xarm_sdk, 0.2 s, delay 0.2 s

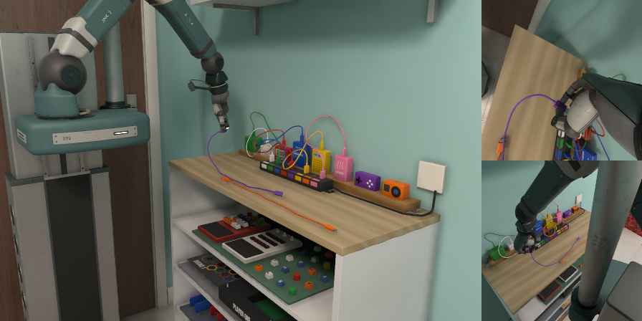R 14 521 130, 47 -8 -88, -69 59 -43, 4, tips 18 33 106, 18 60 108, 7 45 63. Base. Camera 1175 -270 376, -78 58 -24, 59 80 1
arm.set_servo_cartesian([13.9, 520.6, 129.6, -154.1, 13.0, -124.5])
arm.set_gripper_position(37)
arm.move_thumb(17.6, 32.9, 106.3)
arm.move_index(18.1, 59.8, 107.9)
arm.move_middle(6.6, 44.5, 62.8)
base.move(0.0, 0.0, 0.0)

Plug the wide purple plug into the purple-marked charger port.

arm.set_servo_cartesian([13.9, 520.5, 129.3, -154.1, 13.0, -124.5])
arm.set_gripper_position(0)
arm.move_thumb(17.8, 39.1, 103.8)
arm.move_index(19.2, 52.9, 104.4)
arm.move_middle(6.6, 44.6, 62.7)
base.move(47.6, 0.0, 0.0)
